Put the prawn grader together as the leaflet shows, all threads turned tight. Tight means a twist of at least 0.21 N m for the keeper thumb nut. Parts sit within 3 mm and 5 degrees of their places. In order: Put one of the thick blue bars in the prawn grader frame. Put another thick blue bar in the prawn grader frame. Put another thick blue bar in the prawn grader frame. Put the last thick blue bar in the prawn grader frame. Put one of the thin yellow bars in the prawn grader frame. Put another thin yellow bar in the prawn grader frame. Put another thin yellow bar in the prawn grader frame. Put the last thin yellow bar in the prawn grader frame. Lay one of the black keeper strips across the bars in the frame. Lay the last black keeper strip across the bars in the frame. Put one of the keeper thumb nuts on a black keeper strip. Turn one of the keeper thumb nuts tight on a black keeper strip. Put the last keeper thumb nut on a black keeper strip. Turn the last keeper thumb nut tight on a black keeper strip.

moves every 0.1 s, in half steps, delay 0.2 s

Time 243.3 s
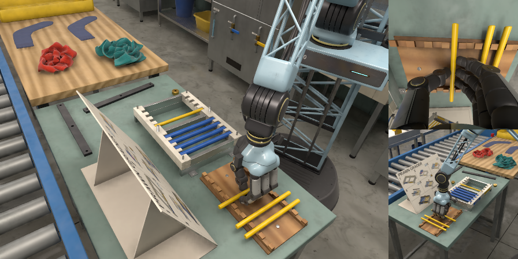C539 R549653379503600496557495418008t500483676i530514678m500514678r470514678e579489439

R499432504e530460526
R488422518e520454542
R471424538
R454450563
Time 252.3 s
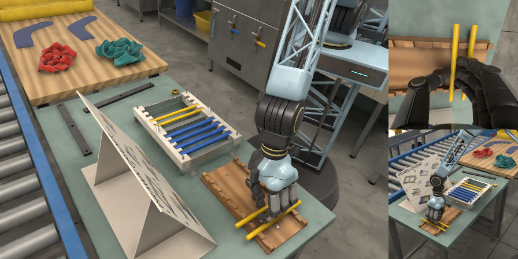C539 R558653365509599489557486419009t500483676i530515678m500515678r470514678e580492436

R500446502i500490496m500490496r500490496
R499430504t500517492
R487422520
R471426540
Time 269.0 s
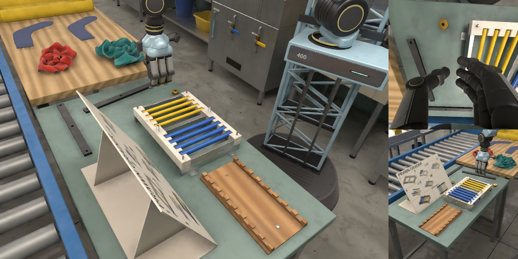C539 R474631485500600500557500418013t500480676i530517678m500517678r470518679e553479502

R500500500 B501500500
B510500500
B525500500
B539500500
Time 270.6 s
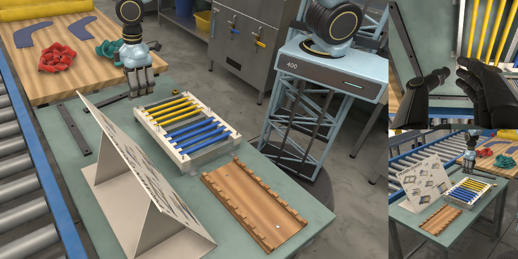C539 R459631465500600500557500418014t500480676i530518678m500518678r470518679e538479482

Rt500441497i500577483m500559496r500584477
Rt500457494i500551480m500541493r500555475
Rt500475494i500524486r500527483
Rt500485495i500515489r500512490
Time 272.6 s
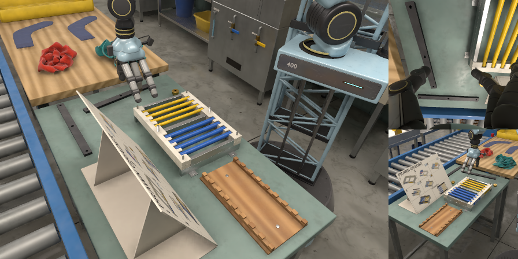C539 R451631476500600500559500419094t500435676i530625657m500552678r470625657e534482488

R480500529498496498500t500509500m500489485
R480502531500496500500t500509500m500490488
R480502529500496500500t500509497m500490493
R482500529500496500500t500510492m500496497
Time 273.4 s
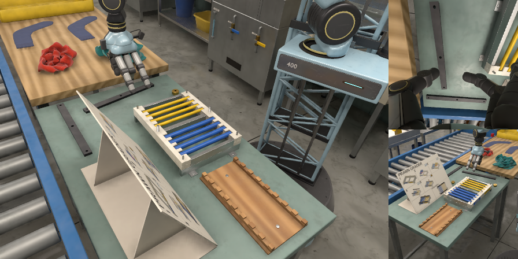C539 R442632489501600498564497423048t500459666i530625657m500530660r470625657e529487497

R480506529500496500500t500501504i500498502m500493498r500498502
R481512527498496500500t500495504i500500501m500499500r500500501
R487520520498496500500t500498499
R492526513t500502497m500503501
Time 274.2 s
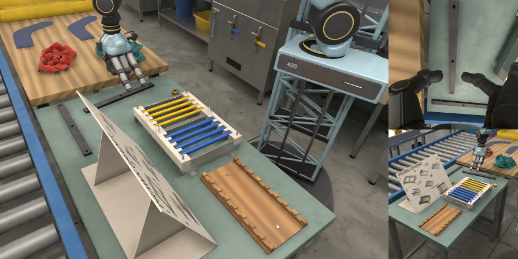C539 R436639498503600497568496427038t500466658i530624657m500528660r470623658e523495504

R500522500r500502498
R500522500
R500522500
R500520500
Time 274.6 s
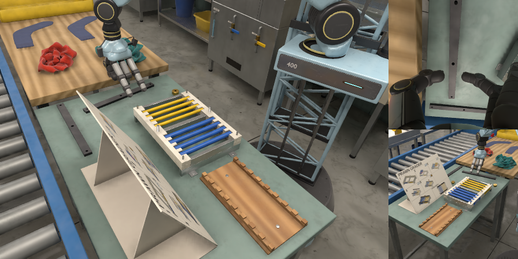C539 R436644498503600497569496428035t500470658i530624657m500528660r470623659e521498504

R500516500
R500514500
R500512500
R502512500
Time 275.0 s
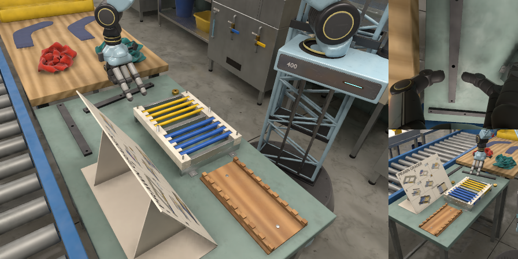C539 R436648498503600497569496428035t500470658i530624657m500528660r470623659e519500504

hold
hold
hold
R502512498
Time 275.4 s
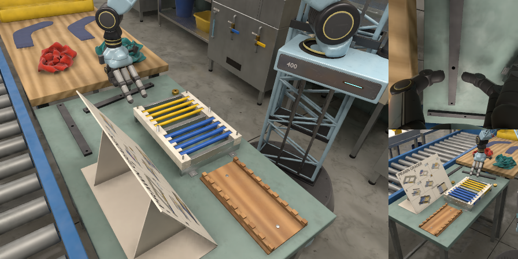C539 R436650498503600497569496428035t500470658i530624657m500528660r470623659e518502504

R501526496e489516489
R501534494500500498500
R501532494
R502528500
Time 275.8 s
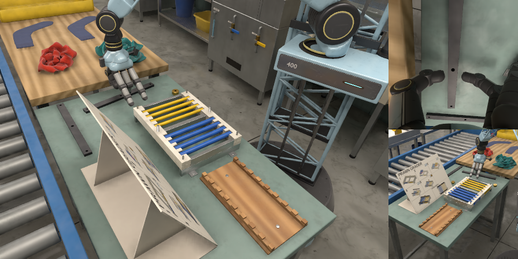C539 R436654497503600497569495428035t500470658i530624657m500528660r470623659e517503503

R502522500
R500510500
hold
hold
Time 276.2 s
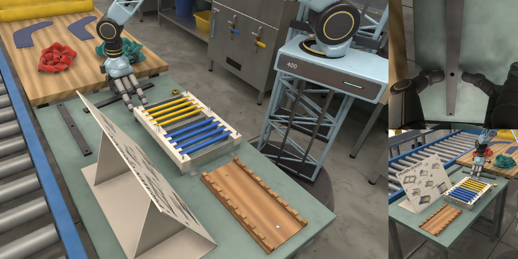C539 R436659497504600497569495428035t500470658i530624657m500528660r470623659e514507503

hold
Rt500503500m500496500r500502498
Rt500504500m500495500
Rt500504500m500495500
Rt500504499m500495500
Rm500495500
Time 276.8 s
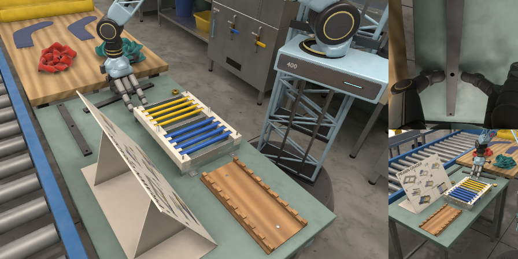C539 R436659497504600497569495428030t500472658i530624657m500525660r470622659e514507503

Rt500503500m500495500
Rt500503500m500495500
Rt500504500m500495500
Rt500500499m500498499
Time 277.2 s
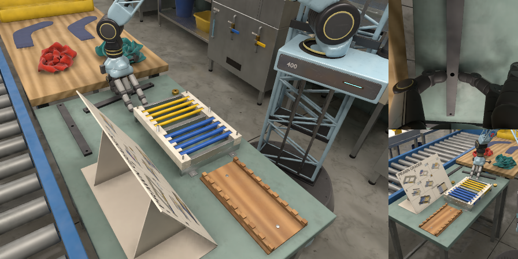C539 R436659497504600497569495428021t500475658i530624657m500519660r470622660e514507503

Rt500502498i500497502m500495497r500501499
R500500500i500495504r500499501
R500496500t500504499i500493505m500494498r500498502
R500490500i500493505r500498502
R502484500t500505498i500494505m500493497r500497502
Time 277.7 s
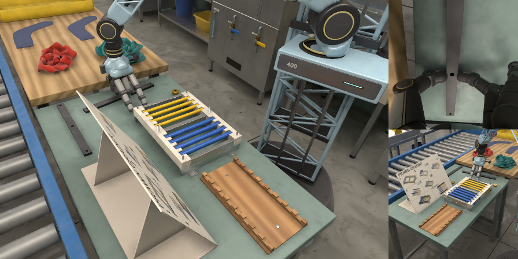C539 R436659497504600497569495428019t500476658i530621660m500518660r470620661e514507503

R500472500t500506497i500495504m500492496r500496503
R500458500i500494504m500491496r500497502
R500438500t500507497i500492505m500490495r500499500
R500420500i500492505
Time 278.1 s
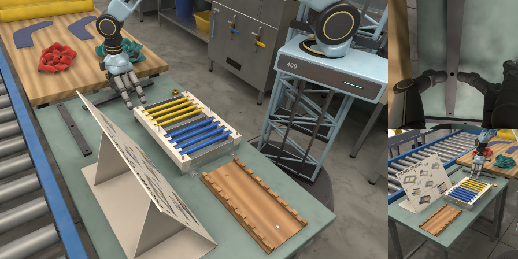C539 R436655497504600497569495428018t500476658i530613666m500517661r470613667e516505503

R511410494500504500500t500508496i500493504m500489494r500501499
R528414484500510500500i500493504m500488494
R547438472500520500500i500493504r500502499
R560470464500530500500i500494503m500487493r500502499
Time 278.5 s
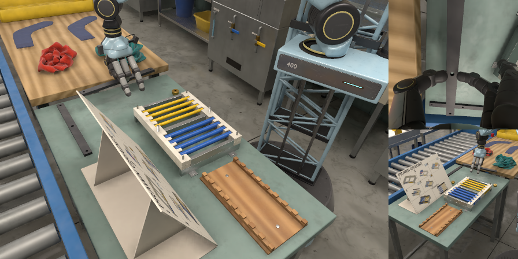C539 R438638496503600497567495426018t500476659i530604671m500517661r470607671e522495503

R564494463500536498500t500509495i500495503
R562500466500538498500
R556500468500540500500
R555500471500540500500i500498501r500499500
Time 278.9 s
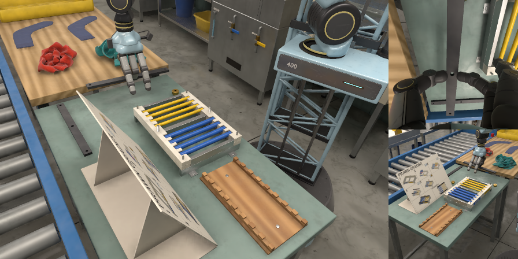C539 R450632489502600496549496413018t500476659i530597675m500517661r470608670e532484497

R553500471500538498500
R551500471500538498500e525480460
R549500471500538500500
R549500471500538500500
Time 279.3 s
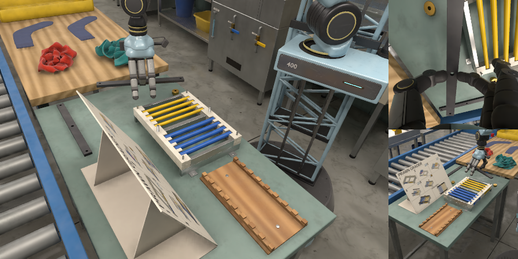C539 R462633483501600496521496402018t500476659i530596676m500517661r470603673e538478491

R547500476500538498500
R547500476500538498500
R549500471500538498500
R549498471502538500500
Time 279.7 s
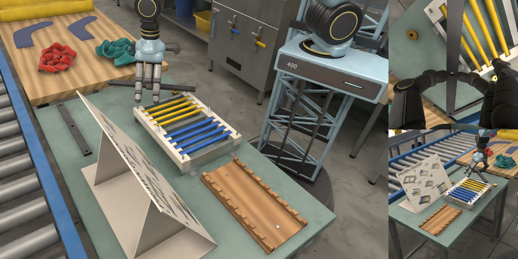C539 R472633477500600496492496400018t500476659i530595676m500517661r470601674e544474483

R547500472502538500500
R547500472500538500500
R551500473500538498500
R551500471500538498500
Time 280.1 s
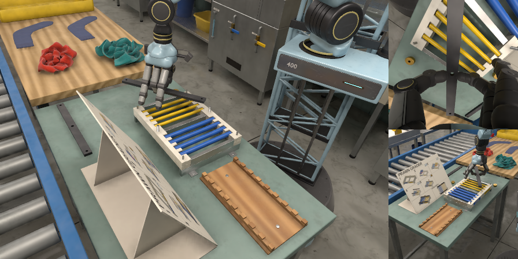C539 R482633471499600497463496407018t500476659i530595676m500517661r470601674e550470476

R554500469500538500500
R556500468500538500500
R560498468500538500500
R564500463500538500500
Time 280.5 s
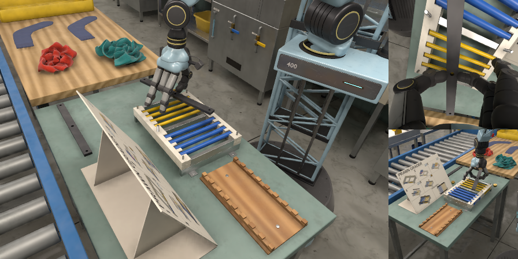C539 R494633464498600497438496422018t500476659i530595676m500517661r470601674e557467470

R569502461500532498500
R567502461500520498500
R556508468500510500500
R538518479502504500500
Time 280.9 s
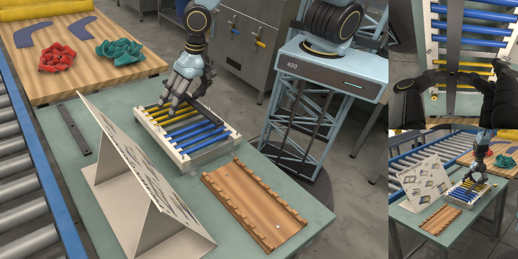C539 R508633456497600498420496440018t500476659i530595676m500517661r470601674e566464463

R520518487
R507508495500500498500
hold
hold
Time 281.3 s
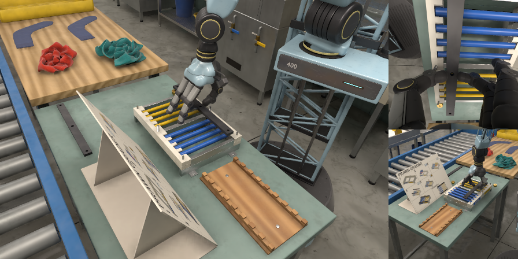C539 R515637452497600499418497443018t500476659i530595676m500517661r470601674e569464459

hold
R511500509498500500500
R525500519
R532500526
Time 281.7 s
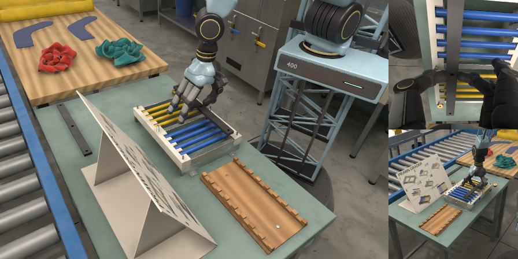C539 R515636452498600498418497443018t500476659i530595676m500517661r470601674e568464459

R532500526498500502500
R527500521
R520498515
R511498507
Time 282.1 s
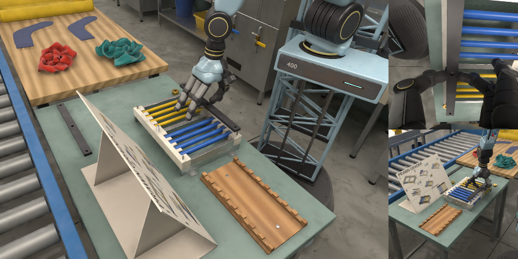C539 R522637457496600497418495443018t500476659i530595676m500517661r470601674e570462464

hold
hold
R500500500
hold
R502502500500498498500
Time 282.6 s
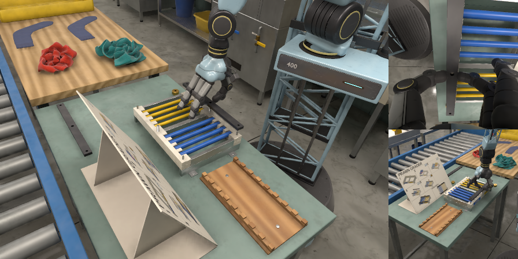C539 R523637459496600497418495443018t500476659i530595676m500517661r470601674e571461466

R502506500502498498500
R500508502
R500508500
R500506500
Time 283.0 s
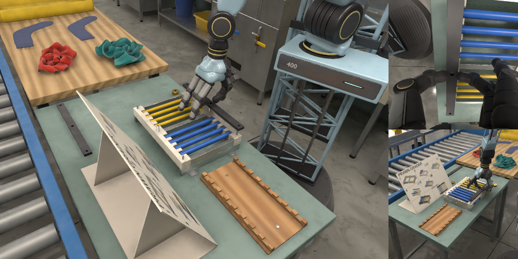C539 R524638459498600497419496442018t500476659i530595676m500517661r470601674e570461466

R500508500
R500508500
R500508502
R500508502
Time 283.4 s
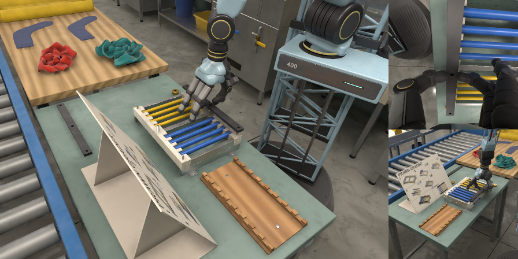C539 R524639459498600497419497442018t500476659i530595676m500517661r470601674e568462465

R502508500
R502508500
R502508500498500502500
R500510502
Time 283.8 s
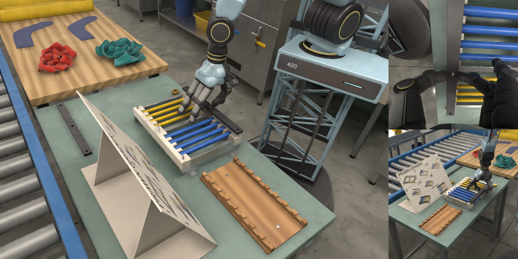C539 R524641459497600497419496442018t500476658i530595676m500518661r470601674e566463465

R500510502497500504500
R502510500
R500508502
R500506500
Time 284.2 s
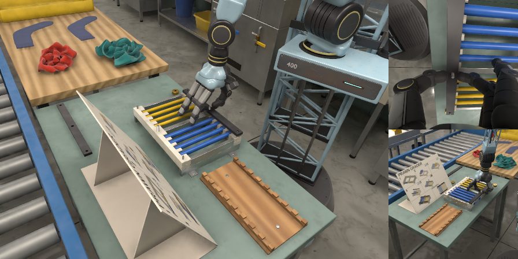C539 R524643459495600496419494442018t500476658i530595676m500518661r470601674e563464467

R500506500
hold
Rt500507497i500499500
hold
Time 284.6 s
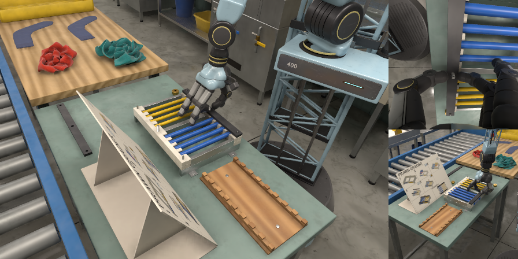C539 R524644459495600495419493442018t500477658i530596676m500518661r470601674e562465468

R500504500500500500500
R500506500t500505498m500489495r500505497
Rt500502499m500496498r500502499
Rt500499500i500501500m500500501r500501500
Rm500501500r500499500
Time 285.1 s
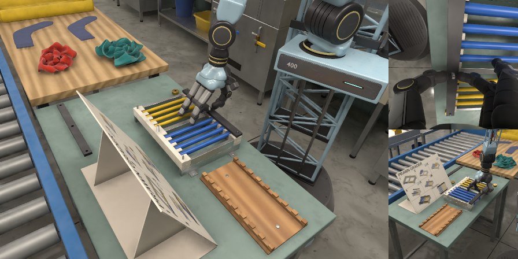C539 R524644459495600495419493442018t500477658i530595676m500518661r470602674e562465468

Rt500499500
Rt500498500i500499500m500502501r500498502
Rt500496500i500505498m500505501r500501500
R500502500t500494500i500509495m500508500r500509495
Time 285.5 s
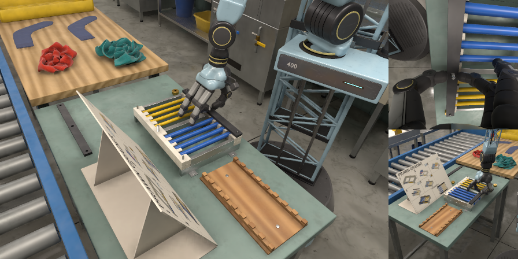C539 R524644459494600495419493442020t500476657i530597676m500519660r470601674e561465469

Rt500497500i500522486r500512492
Rt500499500i500522485m500503499r500517488
Rt500501501m500499500r500511492
R500496500i500507494
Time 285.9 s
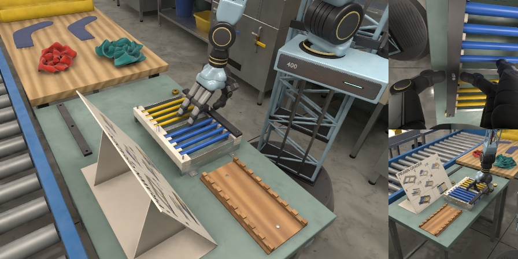C539 R524645459495600495419493442031t500472657i530607670m500526660r470608671e561465469

R500492500t500501500i500503497m500499500r500505496
R500486500i500502498r500505495
R500480500i500505496r500505495
R500466500r500505496
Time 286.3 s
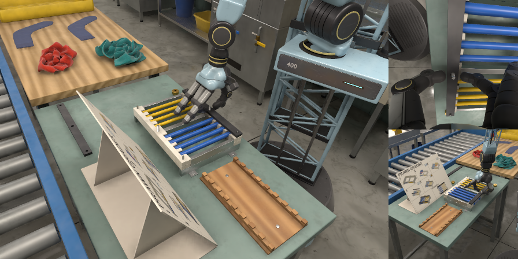C539 R524644459495600495419493442029t500472658i530621660m500525660r470618663e562465468

R494454499i500502498r500506495e552476493
R465454495r500503497e537484489
R432466493500504500500r500504496e510500483
R408484492500526500500
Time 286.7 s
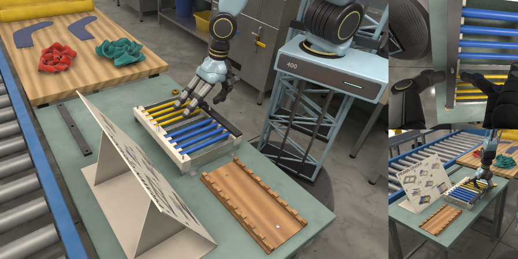C539 R523637459495600495419493442029t500473658i530625657m500525660r470621661e570461468

R398494489500552500500
R399500487500566500500i500501499
R403500487500572500500
R412500490500576500500
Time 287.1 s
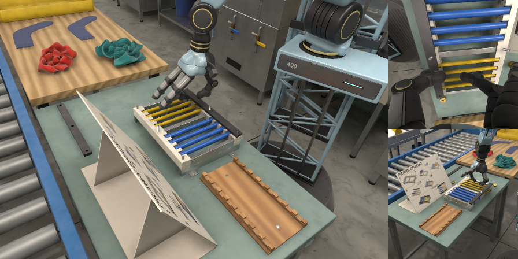C539 R506632457494600496409493459029t500473658i530624657m500525660r470624657e568463461

R416500491502576500500
R420500490502574502500
R424500490500574502500
R428500491500576502500
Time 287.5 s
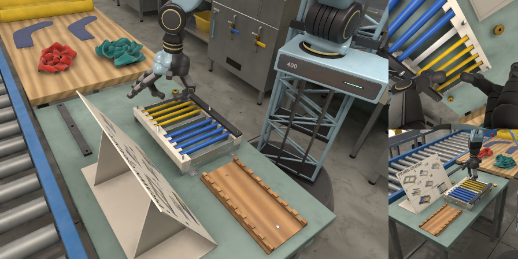C539 R486632455495600500401495514029t500473658i530625657m500525660r470625657e561473447

R428502491500576502500
R428502491500574502500
R429500493498574500500
R429500493498576500500e468568454
